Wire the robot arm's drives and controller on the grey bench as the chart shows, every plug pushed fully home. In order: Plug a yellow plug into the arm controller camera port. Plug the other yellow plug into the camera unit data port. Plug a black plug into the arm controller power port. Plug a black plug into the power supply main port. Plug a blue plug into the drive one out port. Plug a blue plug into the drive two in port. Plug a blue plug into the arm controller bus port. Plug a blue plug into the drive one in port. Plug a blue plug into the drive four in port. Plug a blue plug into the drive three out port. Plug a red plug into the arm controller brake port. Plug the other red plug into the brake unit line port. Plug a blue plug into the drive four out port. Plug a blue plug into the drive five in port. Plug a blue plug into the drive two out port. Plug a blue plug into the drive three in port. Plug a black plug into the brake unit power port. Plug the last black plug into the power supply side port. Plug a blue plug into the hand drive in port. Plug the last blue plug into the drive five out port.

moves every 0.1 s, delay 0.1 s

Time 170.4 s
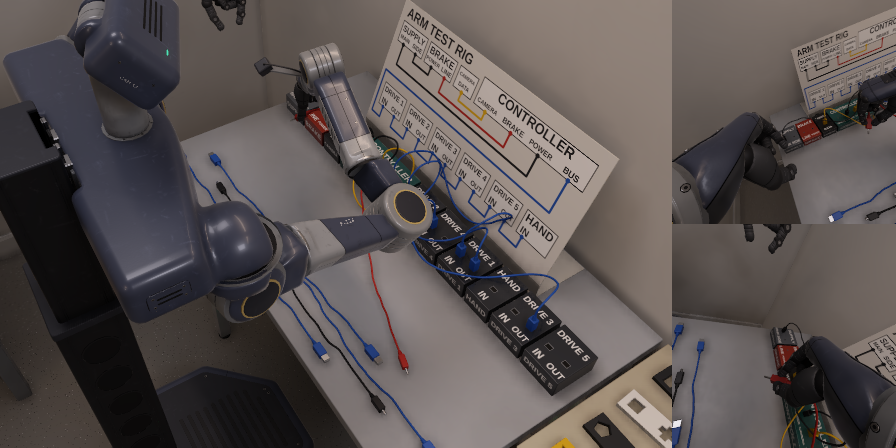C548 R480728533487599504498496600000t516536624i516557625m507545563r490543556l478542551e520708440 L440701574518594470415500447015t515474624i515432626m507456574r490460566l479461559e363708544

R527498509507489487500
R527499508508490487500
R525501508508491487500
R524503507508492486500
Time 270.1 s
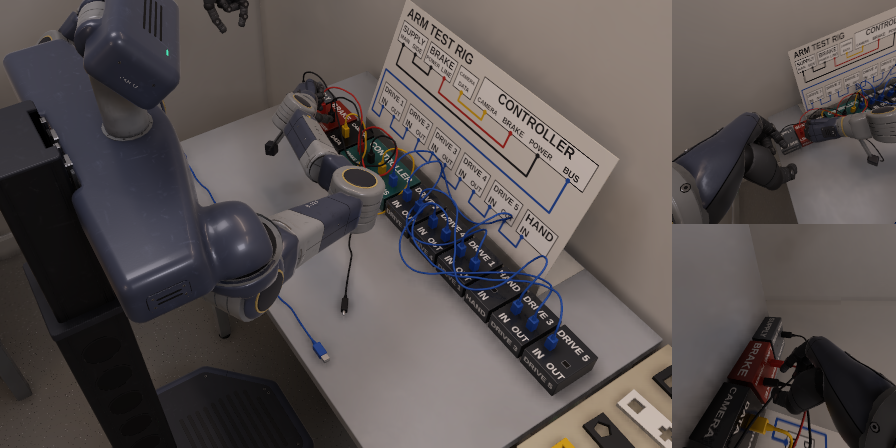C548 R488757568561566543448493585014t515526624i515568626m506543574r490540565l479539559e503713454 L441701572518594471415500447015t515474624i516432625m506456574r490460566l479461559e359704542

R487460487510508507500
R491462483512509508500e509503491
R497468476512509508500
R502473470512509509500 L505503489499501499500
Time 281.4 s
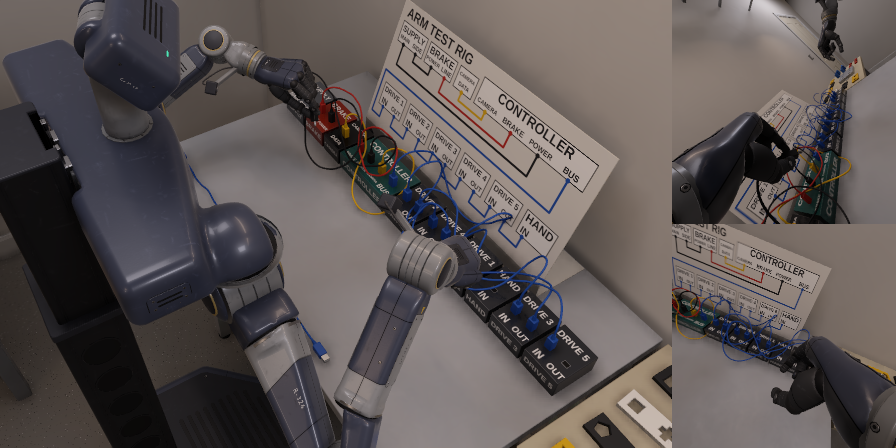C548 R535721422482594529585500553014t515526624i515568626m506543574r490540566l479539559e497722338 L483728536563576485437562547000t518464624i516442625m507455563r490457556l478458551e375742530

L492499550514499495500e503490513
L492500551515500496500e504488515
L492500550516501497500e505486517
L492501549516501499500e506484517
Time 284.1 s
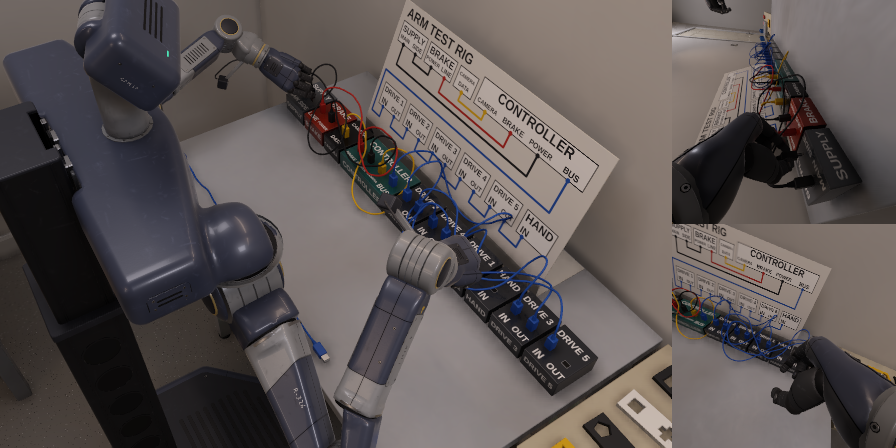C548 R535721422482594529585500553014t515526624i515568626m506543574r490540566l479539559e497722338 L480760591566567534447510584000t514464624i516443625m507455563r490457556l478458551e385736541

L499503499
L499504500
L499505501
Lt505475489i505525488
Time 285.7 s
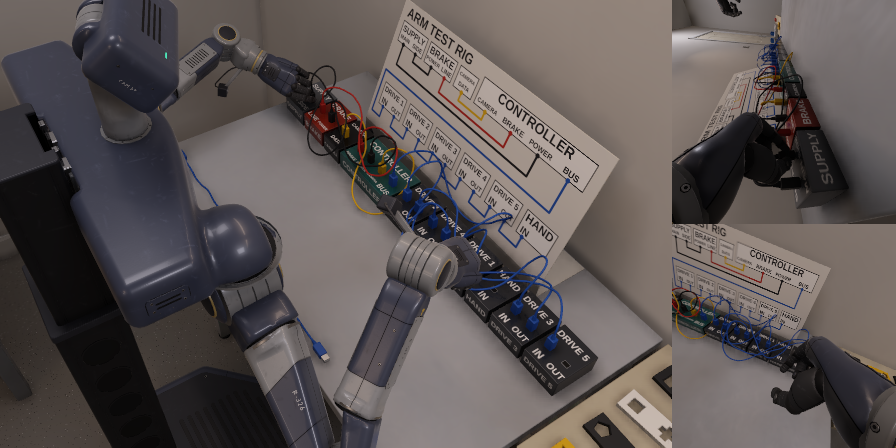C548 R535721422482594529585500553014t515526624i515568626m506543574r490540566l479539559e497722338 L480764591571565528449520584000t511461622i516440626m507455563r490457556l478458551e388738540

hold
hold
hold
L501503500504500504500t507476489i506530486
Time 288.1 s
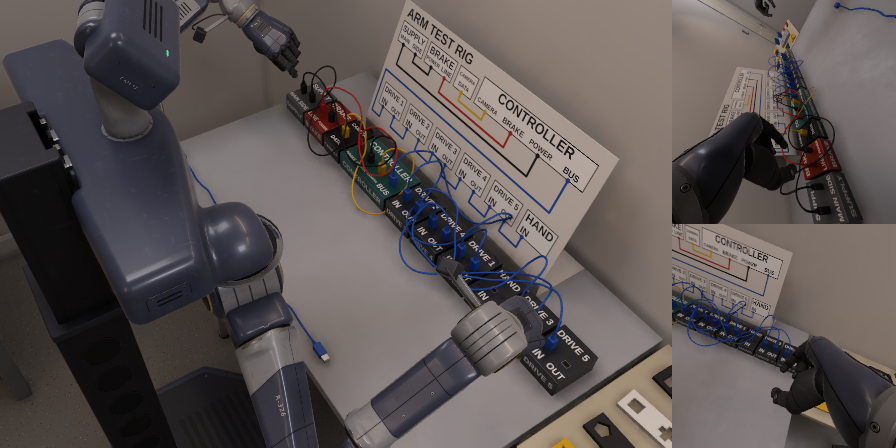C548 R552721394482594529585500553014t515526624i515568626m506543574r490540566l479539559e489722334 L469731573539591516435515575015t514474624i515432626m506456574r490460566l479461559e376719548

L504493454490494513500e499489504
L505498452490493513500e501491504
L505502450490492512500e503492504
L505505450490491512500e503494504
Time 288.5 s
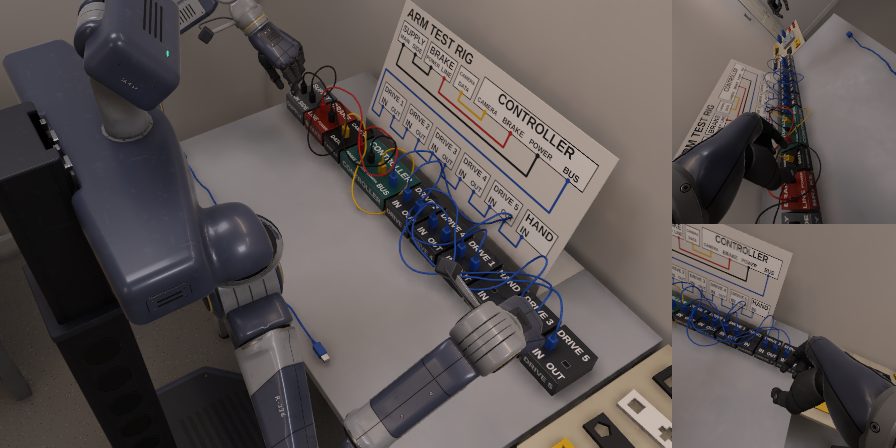C548 R553721394482594529585500553014t515526624i515568626m506543574r490540566l479539559e489723334 L470729551519598504425511566015t514474624i515432626m506456574r490460566l479461559e376713550

L505507450491490512500e505496504
L505508450491490511500e507495505
L504508450491489510500e509495505
L504508450492488510500e512496506
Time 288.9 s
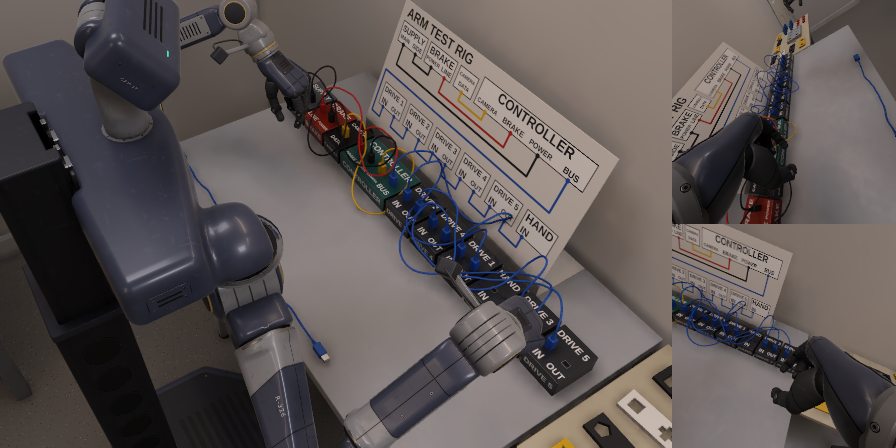C548 R553721394482594529585500553014t515526624i515568626m506543574r490540566l479539559e489723334 L472733529501600492415505552015t514474624i515432626m506456574r490460566l479461559e378710552

L504509450492487509500e513494507
L504510450492486507500e513493507
L503509450492485506500e518496506
L503509450492484505500
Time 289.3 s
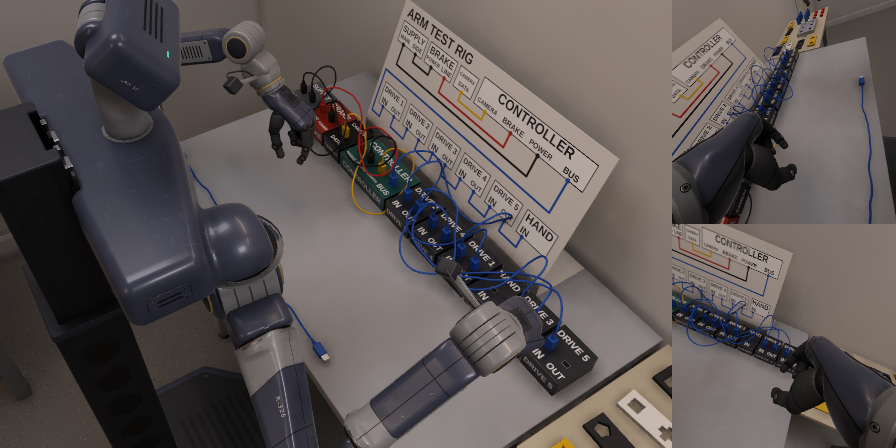C548 R553721394482594529585500553014t515526624i515568626m506543574r490540566l479539559e489723334 L473737506491598480406498534015t514474624i515432626m506456574r490460566l479461559e384707555

L503510450492484504500
L503510450493483503500
L502510451493483502500
L502509451493483500500
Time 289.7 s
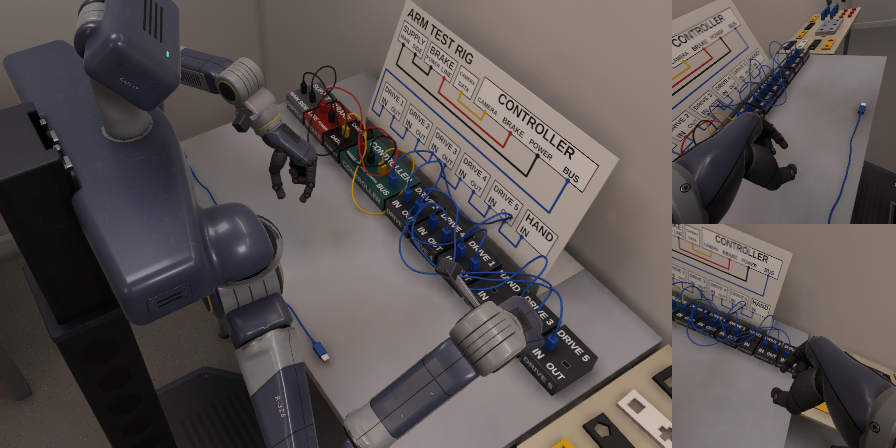C548 R553721394482594529585500553014t515526624i515568626m506543574r490540566l479539559e489723334 L475741483491594467401494510015t514474624i515432626m506456574r490460566l479461559e397708558

L502509451493483499500
L502510450492483498500
L502510450492483497500
L503510451492484497500
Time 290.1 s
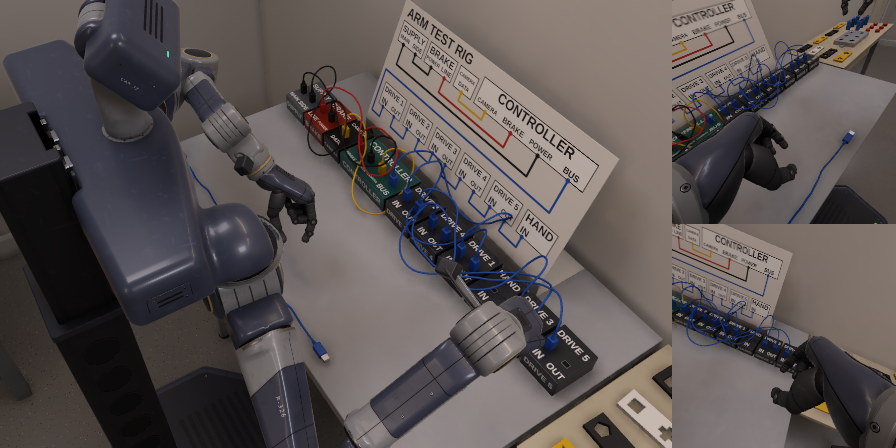C548 R553721394482594529585500553014t515526624i515568626m506543574r490540566l479539559e489723334 L476746460502590456401495486015t514474624i515432626m506456574r490460566l479461559e422719553

L502511453492484496500e550538449
L502514455492484495500e537534447
L502518460491485494500e520531451
L503525468491485494500e504528464
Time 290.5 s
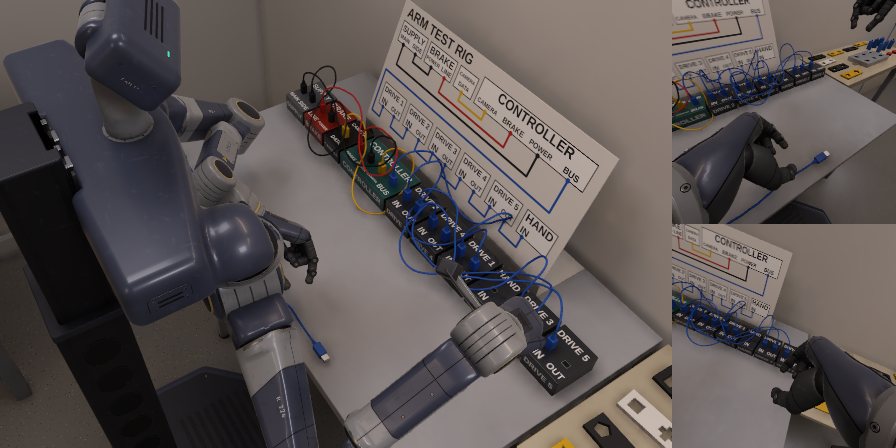C548 R553721394482594529585500553014t515526624i515568626m506543574r490540566l479539559e489722334 L478752439519583447407497463015t514474624i515432626m506456574r490460566l479461559e444737531

L505531477492487495500e494522476
L506535483494491496500e492514487
L505531488496495497500e494508493
L502517494
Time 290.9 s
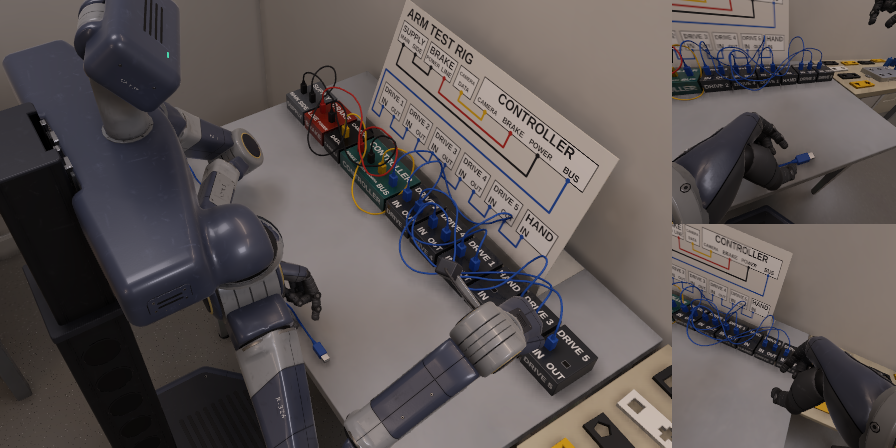C548 R553721394482594529585500553014t515526624i515568626m506543574r490540566l479539559e489723334 L482766429533575443415499448015t514474624i515432626m506456574r490460566l479461559e443746519

hold
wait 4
L499500501
hold
hold
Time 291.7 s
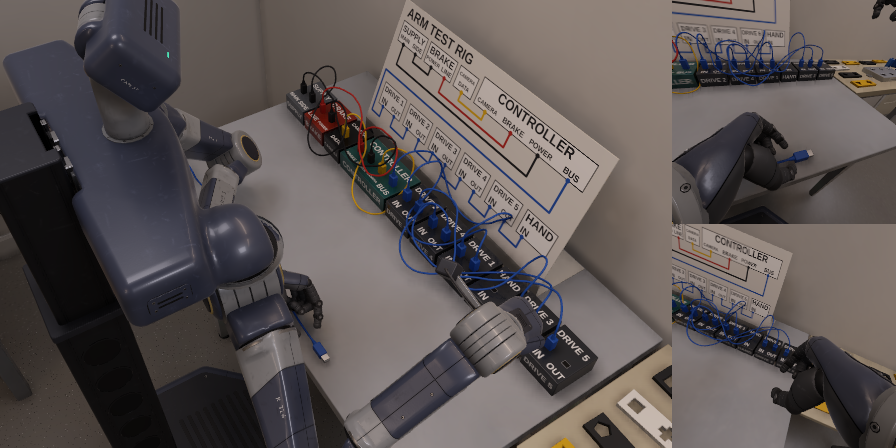C548 R553721394482594529585500553014t515526624i515568626m506543574r490540566l479539559e489723334 L482768428534575443415499448015t514474624i515432626m506456574r490460566l479461559e442747518

L506504493
L512508487
L511510487500499499500
L507510491499499499500t501497500i500505499
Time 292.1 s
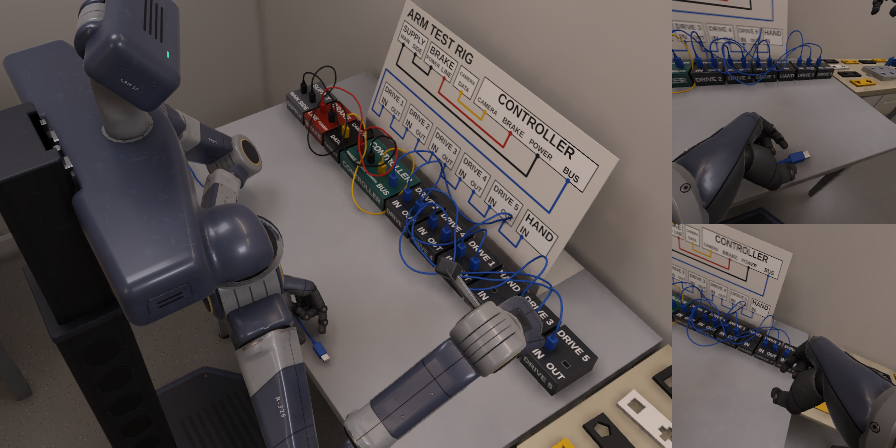C548 R553721394482594529585500553014t515526624i515568626m506543574r490540566l479539559e489723334 L485770425534575443415499448015t514474624i515432626m506456574r490460566l479461559e442749516

L503510496t501496501i500506500
L500509499t500496500i500505500
L499505500t500496500i500505500
Lt500495500i501506500
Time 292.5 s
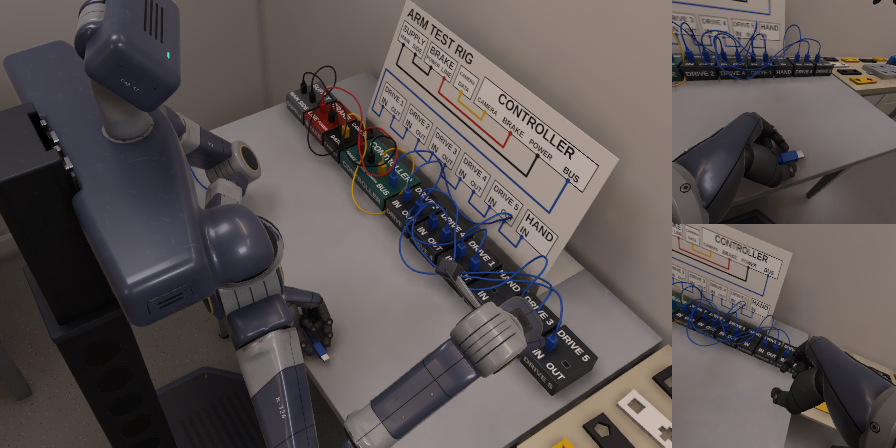C548 R553721394482594529585500553014t515526624i515568626m506543574r490540566l479539559e489723334 L487775422535574443415499447009t515471625i515437626m506456574r490460566l479461559e442750514

Li501506500
Lt500496498i501505498
Lt501484494i502516493m500500497r500500498l500499498
Lt503474489i505525488r500500497l501500497
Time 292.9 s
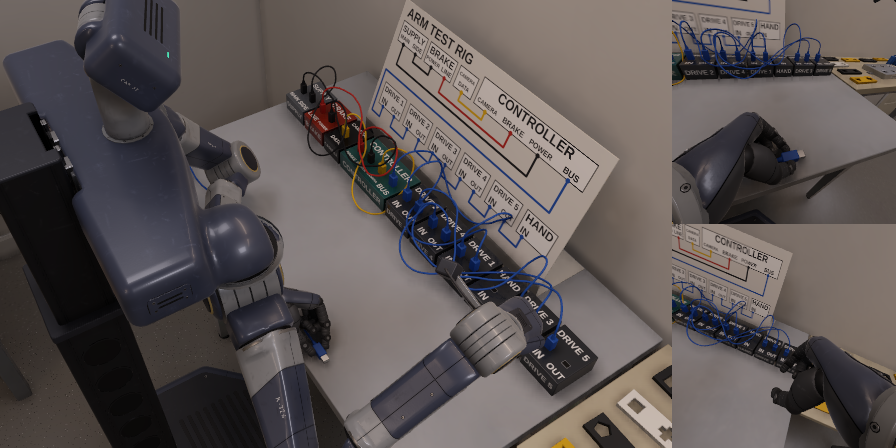C548 R553721394482594529585500553014t515526624i515568626m506543574r490540566l479539559e489723334 L487775422535574443415499447005t515469625i516441626m506456574r490460566l479461559e442750514

Lt503471488i505526487m500500497r500500497l501499497
Li505527487m500500497r500500497l501499498
Lm500500497r500500497l500500498
Lt504472489m500500497r500500497l500500498
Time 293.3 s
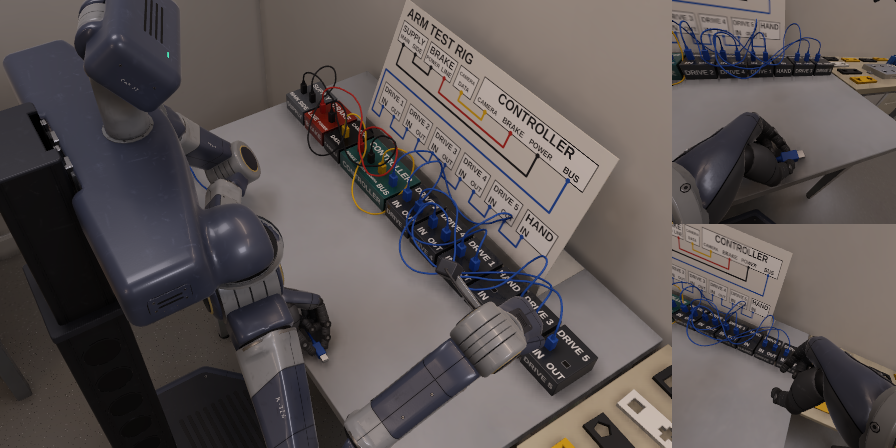C548 R553721394482594529585500553014t515526624i515568626m506543574r490540566l479539559e489723334 L487775422535574443415499447003t515467624i516442625m506456570r490460562l479460556e442750514

Lm500500497r500500497l500500498
L499498501e504497501
L500487501t505473488m500500497r500499497l500499498
L502475501501501500500
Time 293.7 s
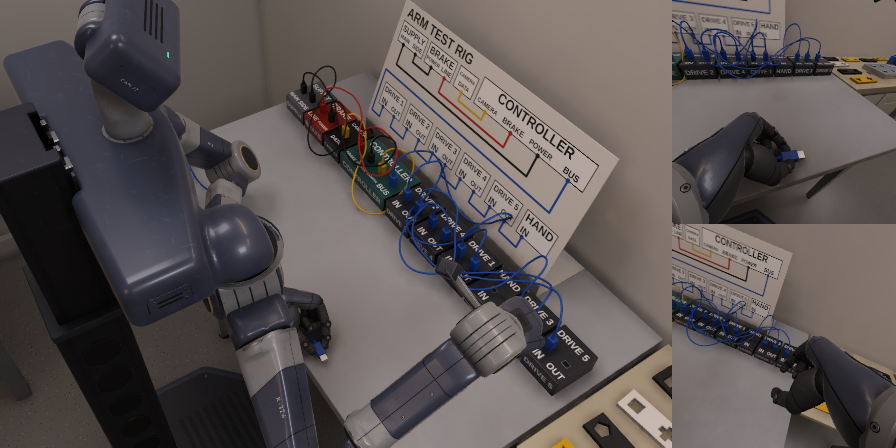C548 R553721394482594529585500553014t515526624i515568626m506543574r490540566l479539559e489723334 L488775422535574443415499447003t514466624i517442625m507456567r490460559l479460554e442749514

L508469502504503502500m500500497l500499498e514494494
L514467504508505503500m500499498r499499499e523487493
L517467504512508504500e530481492
L517467504514510505500e533475492
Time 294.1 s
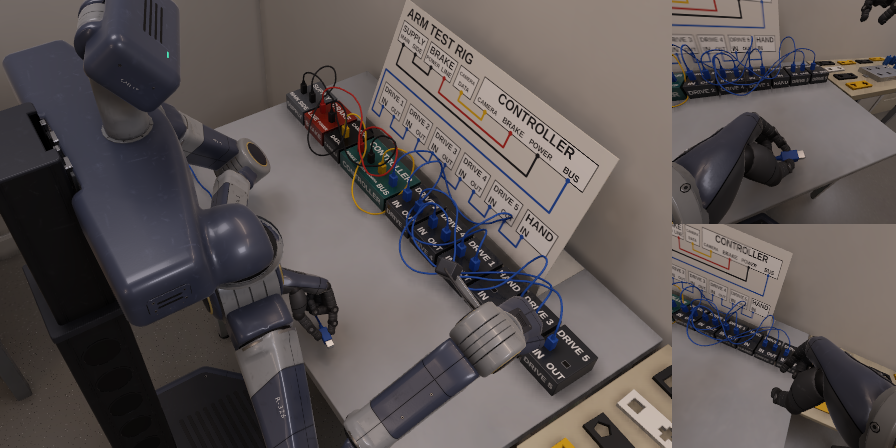C548 R553721394482594529585500553014t515526624i515568626m506543574r490540566l479539559e489723334 L491763424531579446413500450003t514466624i517442625m507455563r490459557l478459551e448746512

L517468504514511505500t506473489r500498499e533471493
L519470504513511505500e530468495
L520473504513511505500
L522476505513512505500
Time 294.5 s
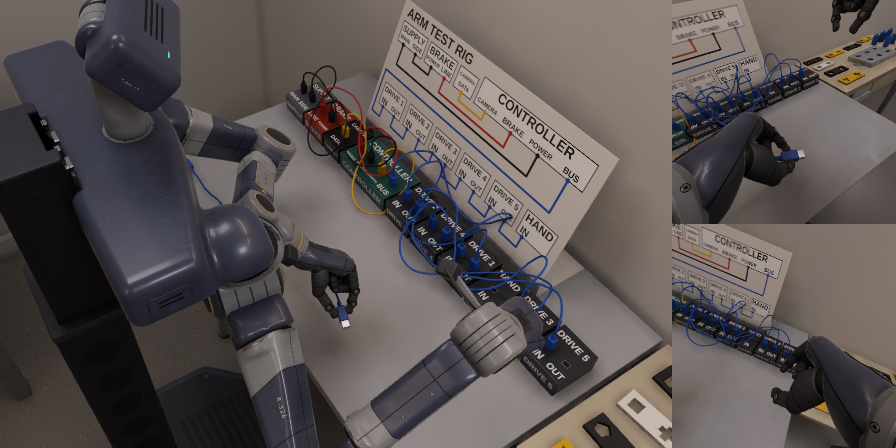C548 R553721394482594529585500553014t515526624i515568626m506543574r490540566l479539559e489723334 L499749426516591461406502465003t515466624i517442625m507455563r490457556l478459551e463734509

L524480506512513504500
L526483507511513503500
L528486508511514503500
L530489508511514502500e511474502
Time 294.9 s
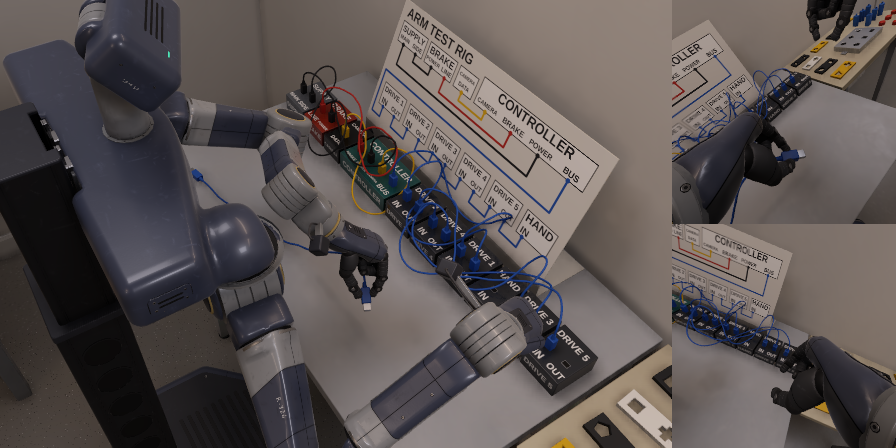C548 R553721394482594529585500553014t515526624i515568626m506543574r490540566l479539559e489723334 L510741429504597477401500484003t516466624i517442625m507455563r490457556l478459551e471722508

L531491508511514501500
L532492509511515500500
L532492509510515498500
L531493509509515497500
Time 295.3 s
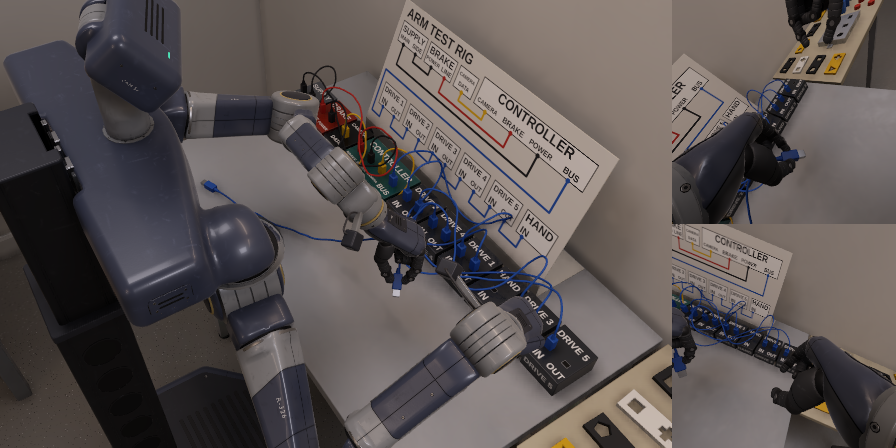C548 R553721394482594529585500553014t515526624i515568626m506543574r490540566l479539559e489723334 L524737433497600494400498507003t516466624i517442625m507455563r490457556l478459551e475711508

L530493509509515496500
L530493509509515495500e504485498
L530493509509515494500e503486499
L530493509509515493500e503488498
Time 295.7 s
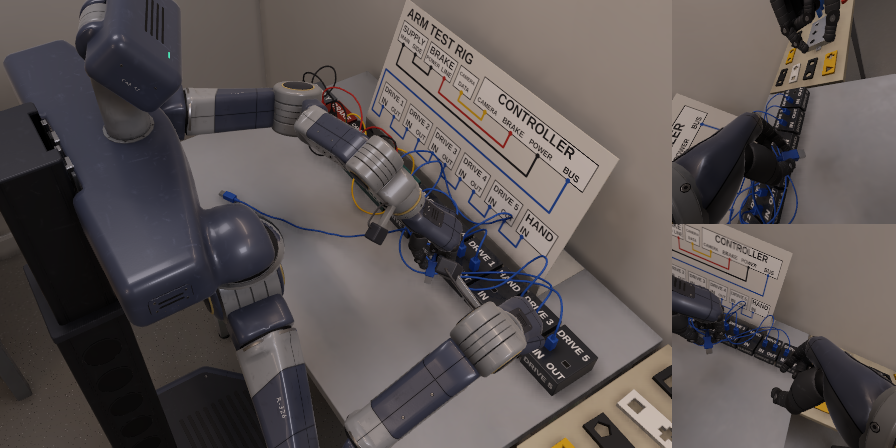C548 R553721394482594529585500553014t515526624i515568626m506543574r490540566l479539559e489722334 L539734437503600509404500529003t516466624i517442625m507455563r490457556l478459551e477705508

L529493509509515491500
L528494509508514490500
L526497509508513490500
L523501509509513490500
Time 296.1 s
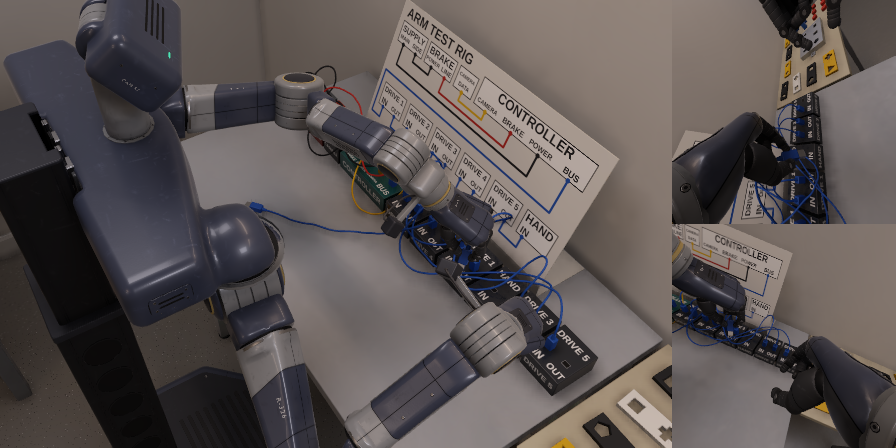C548 R553721394482594529585500553014t515526624i515568626m506543574r490540566l479539559e489723334 L554731441518596520414505551003t516466624i517442625m507455563r490457556l478459551e478701507

L519507507509512489500
L515512506508512488500
L511517505508511488500
L507521504509511488500
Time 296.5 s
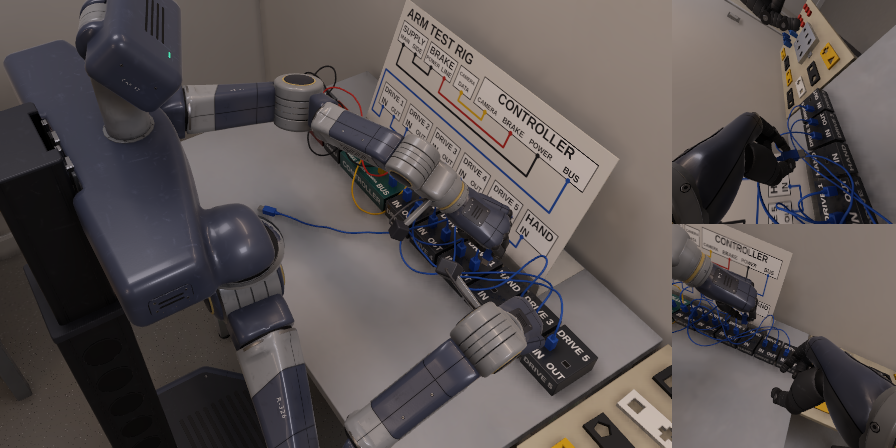C548 R553721394482594529585500553014t515526624i515568626m506543574r490540566l479539559e489723334 L564734445537589528427510567003t516466624i517442625m507455563r490457556l478459551e477703508

L503526503509510487500e493515509
L500531502509510487500
L499533501508509488500
L500533501507507490500
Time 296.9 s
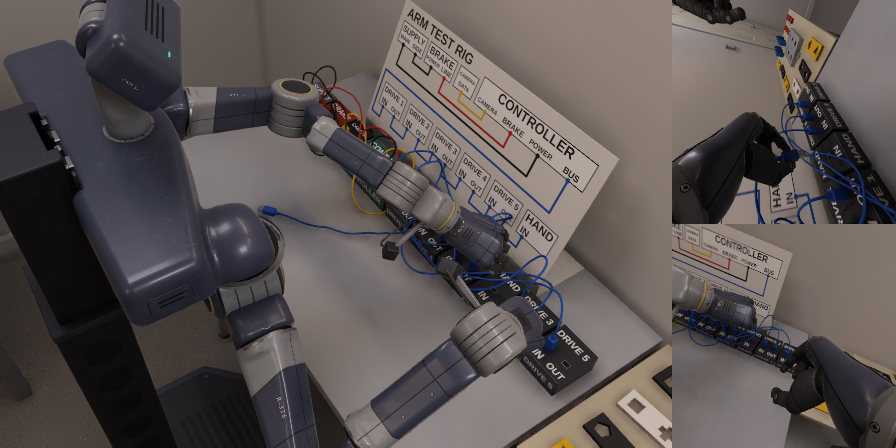C548 R553721394482594529585500553014t515526624i515568626m506543574r490540566l479539559e489722334 L567745446558575532441512579003t516466624i517442625m507455563r490457556l478459551e474710512

L503529503505504494500
L505523505
L503512504
hold
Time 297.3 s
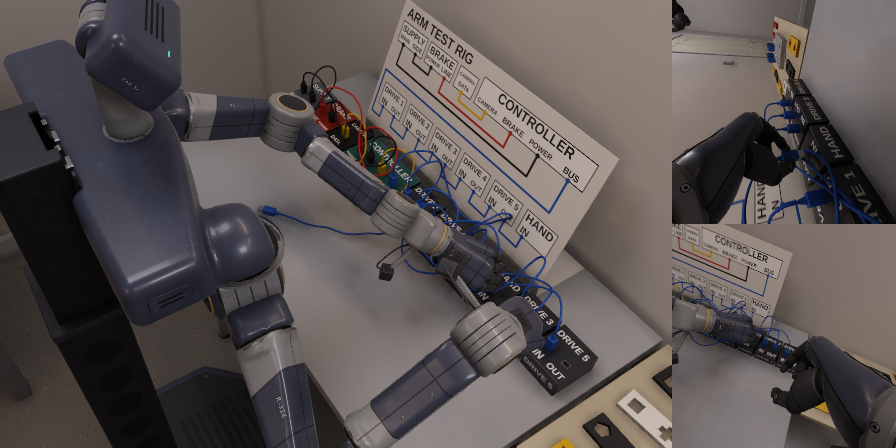C548 R553721394482594529585500553014t515526624i515568626m506543574r490540566l479539559e489723334 L569758447567567533447511584003t516466624i517442625m507455563r490457556l478459551e471718512

hold
L498499500
hold
L500499497
L501499493
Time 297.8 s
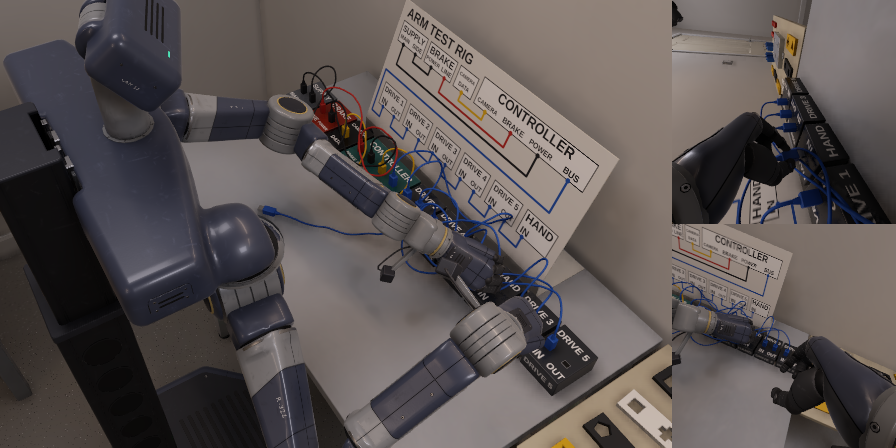C548 R553721394482594529585500553014t515526624i515568626m506543574r490540566l479539559e489723334 L570759448567567533447511584003t516466624i517442625m507455563r490457556l478459551e471719512

L497499493
L492499496
L489499501
L490499505
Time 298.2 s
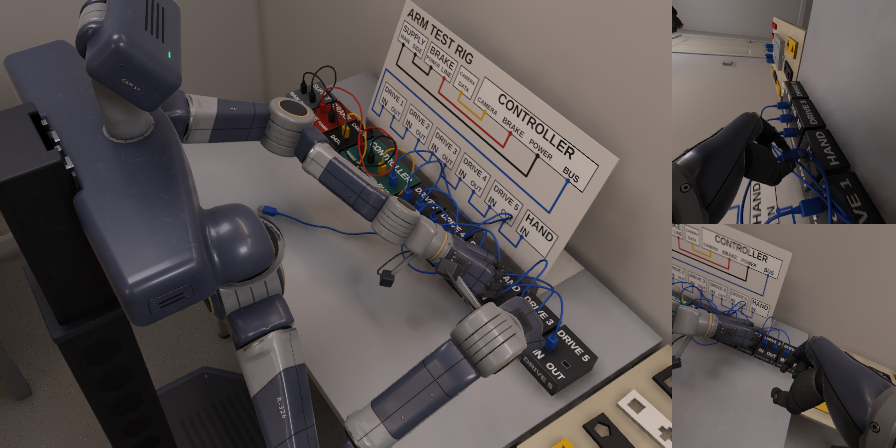C548 R553721394482594529585500553014t515526624i515568626m506543574r490540566l479539559e489723334 L569759445567567533447511584003t516466624i517442625m507455563r490457556l478459551e471719510

L493499507e497499508
L497499509e498496508
L502499509
L505500507
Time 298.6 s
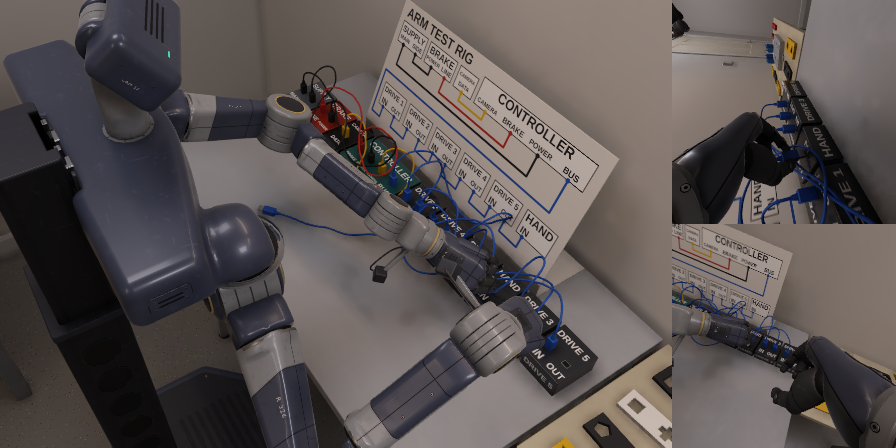C548 R553721394482594529585500553014t515526624i515568626m506543574r490540566l479539559e489723334 L566759448567567533447512584003t516466624i517442625m507455563r490457556l478459551e469719514

L506499501
L505498495
L503498496t505473488
hold
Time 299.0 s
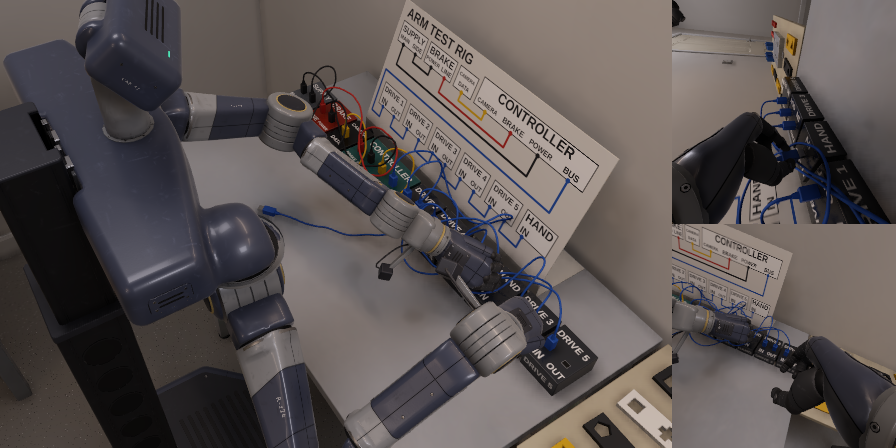C548 R553721394482594529585500553014t515526624i515568626m506543574r490540566l479539559e489723334 L569759449567567533447511584003t516466624i517442625m507455563r490457556l478459551e470718513

hold
hold
hold
L499499499503502500500
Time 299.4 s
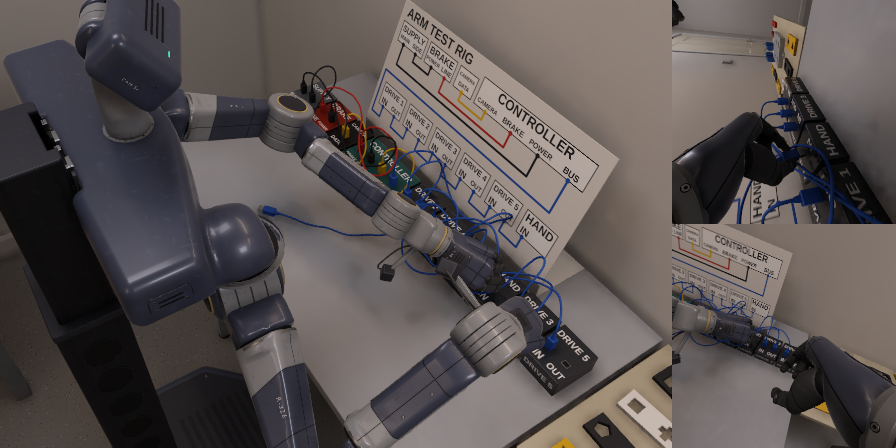C548 R553721394482594529585500553014t515526624i515568626m506543574r490540566l479539559e489723334 L569758448567567533447512584003t518466624i517442625m507455563r490457556l478459551e471718512

L499499499506503501500
L499500500505501501500
hold
L499501500
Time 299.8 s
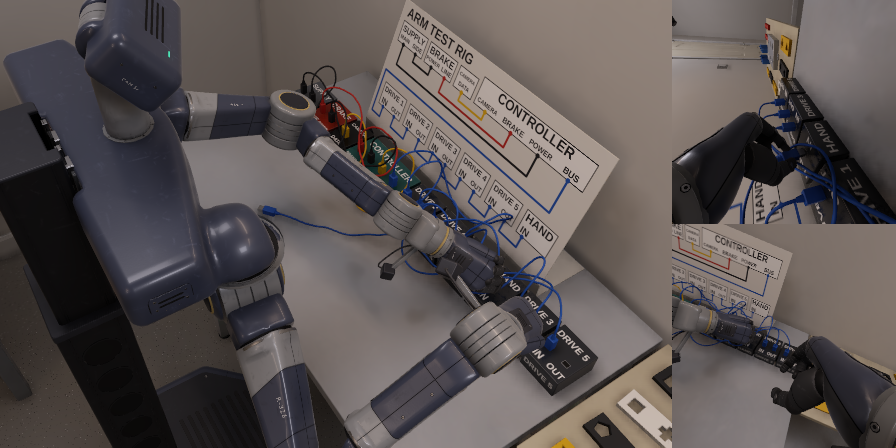C548 R553721394482594529585500553014t515526624i515568626m506543574r490540566l479539559e489722334 L570759448567566535449506586003t518466624i517442625m507455563r490457556l478459551e472716511

L499502500t502474489
L498503501
L498504501t500472488i504529486
hold
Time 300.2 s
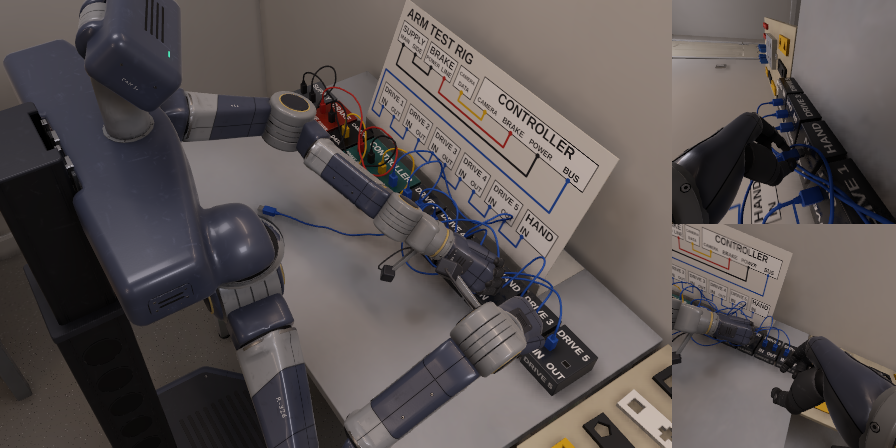C548 R553721394482594529585500553014t515526624i515568626m506543574r490540566l479539559e489722334 L570760448567566535449506586003t518466624i517442625m507455563r490457556l478459551e472716511

L499502501
hold
hold
L498502502500500500500t503468485i505534482
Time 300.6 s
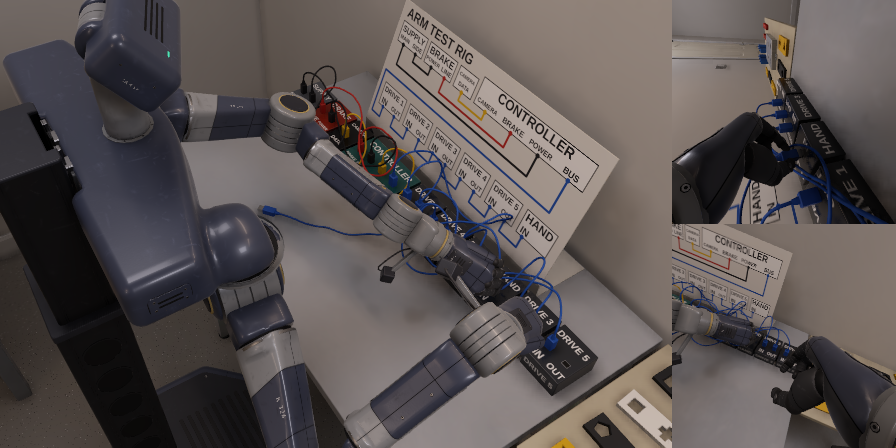C548 R553721394482594529585500553014t515526624i515568626m506543574r490540566l479539559e489722334 L570760448567565535449506586003t516466624i517441626m507455563r490457556l478459551e472717511

L498503503499500499500t504465483i506537479
L498505503497500498500t504464482
L498507504496500497500
L498510505496501497500i508538478
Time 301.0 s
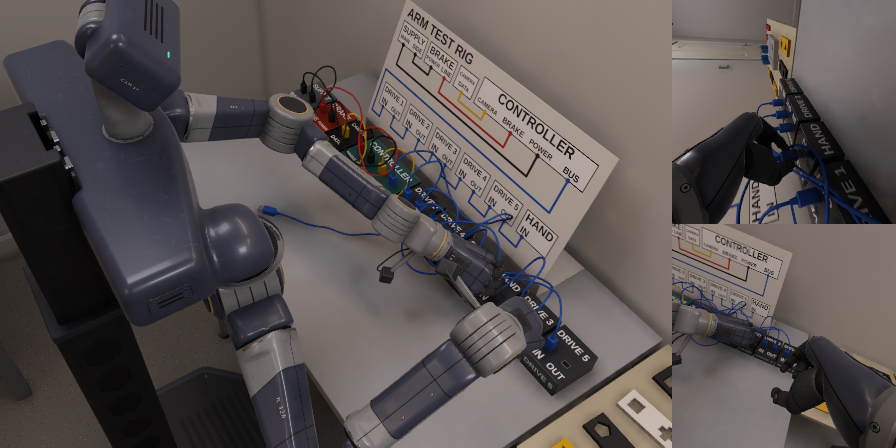C548 R553721394482594529585500553014t515526624i515568626m506543574r490540566l479539559e489722334 L569760448568565533450509586002t515465623i516441626m507455563r490457556l478459551e471719512

L498511505495500497500
L498513506495500497500
L499515506496500498500
L500515506
